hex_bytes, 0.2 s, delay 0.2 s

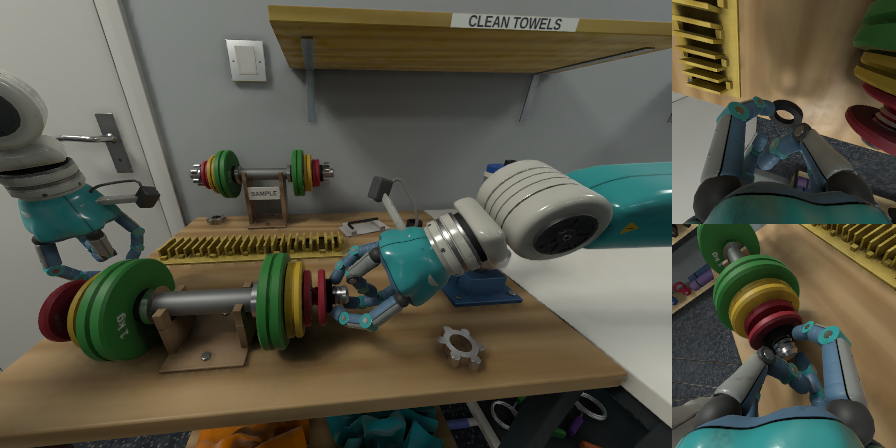R 4 192 220, -80 58 15, 60 74 31, 0, tips 0 24 85, 21 0 122, 0 27 123, -22 0 122. L -335 192 283, -4 98 21, 87 14 -47, 2, tips 0 -23 85, 22 0 123, 0 -38 123, -21 0 122. Base. Head -14 24. Camera 252, 0 40 91, 100 0 0

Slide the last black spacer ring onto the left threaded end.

800800800800800800FFF80080080080080080080080080080080080071280779357C9126CDFBD800800800800800800800800800800800800800800800800800
